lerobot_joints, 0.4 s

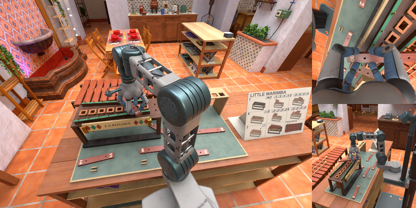R joints -16 -14 -3 97 2 86 43, 490 199 274, 0 -1 -100, 97 -26 0, 44, tips 0 -31 156, 31 0 157, 0 32 157, -32 0 157. Torso joints 586. Base. Head -8 43. Camera 22 152 723, 73 -10 -68, -14 -99 0
{"j1.pos": -15.8, "j2.pos": -14.4, "j3.pos": -2.7, "j4.pos": 97.0, "j5.pos": 2.2, "j6.pos": 86.0, "j7.pos": 43.1, "grip.pos": 27, "thumb_x.pos": 0.0, "thumb_y.pos": -30.6, "thumb_z.pos": 156.5, "index_x.pos": 30.9, "index_y.pos": 0.0, "index_z.pos": 156.8, "middle_x.pos": 0.0, "middle_y.pos": 32.2, "middle_z.pos": 156.9, "ring_x.pos": -32.4, "ring_y.pos": 0.0, "ring_z.pos": 157.0, "t1.pos": 585.6, "forward.pos": 0.0, "left.pos": 0.0, "turn_left.pos": 0.0, "pan.pos": -7.9, "tilt.pos": 42.9}

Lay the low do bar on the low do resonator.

{"j1.pos": -26.3, "j2.pos": -12.8, "j3.pos": 8.0, "j4.pos": 84.6, "j5.pos": 0.4, "j6.pos": 87.0, "j7.pos": 65.2, "grip.pos": 18, "thumb_x.pos": 0.0, "thumb_y.pos": -12.0, "thumb_z.pos": 148.4, "index_x.pos": 2.3, "index_y.pos": 0.0, "index_z.pos": 143.2, "middle_x.pos": 0.0, "middle_y.pos": 3.3, "middle_z.pos": 143.3, "ring_x.pos": -3.6, "ring_y.pos": 0.0, "ring_z.pos": 142.8, "t1.pos": 585.7, "forward.pos": 0.1, "left.pos": 0.0, "turn_left.pos": 0.0, "pan.pos": -8.0, "tilt.pos": 42.9}
